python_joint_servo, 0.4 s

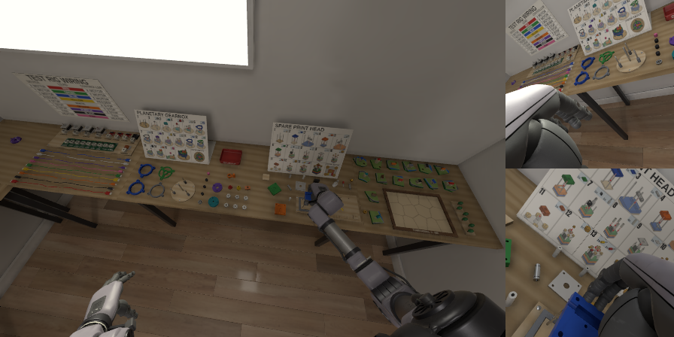R joints -12 21 91 -6 -51 46, 402 -461 113, 0 -1 -100, 83 -56 0, 53, tips 15 13 124, 24 81 126, 5 81 125, -14 80 122, -34 75 109. L joints -19 19 133 11 -76 14, 369 320 271, 0 0 -100, -100 0 0, 96, tips 15 12 123, 26 -105 124, 5 -106 125, -16 -106 122, -40 -102 103. Torso joints 762. Base. Head -28 58. Camera 221 -32 961, 47 -25 -85, -47 -88 0
right.servo_j([-0.209, 0.374, 1.596, -0.098, -0.889, 0.808])
right.gripper.move(0.053)
right.move_thumb(0.015, 0.013, 0.124)
right.move_index(0.024, 0.081, 0.126)
right.move_middle(0.005, 0.081, 0.125)
right.move_ring(-0.014, 0.080, 0.122)
right.move_little(-0.034, 0.075, 0.109)
left.servo_j([-0.332, 0.336, 2.328, 0.191, -1.328, 0.236])
left.gripper.move(0.096)
left.move_thumb(0.015, 0.012, 0.123)
left.move_index(0.026, -0.105, 0.124)
left.move_middle(0.005, -0.106, 0.125)
left.move_ring(-0.016, -0.106, 0.122)
left.move_little(-0.040, -0.102, 0.103)
torso.move(0.762)
base.move(0.000, 0.000, 0.000)
head.move(-0.488, 1.013)

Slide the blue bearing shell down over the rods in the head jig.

right.servo_j([-0.200, 0.361, 1.556, -0.111, -0.856, 0.809])
right.gripper.move(0.039)
right.move_thumb(0.017, 0.031, 0.122)
right.move_index(0.023, 0.070, 0.125)
right.move_middle(0.005, 0.077, 0.125)
right.move_ring(-0.013, 0.077, 0.122)
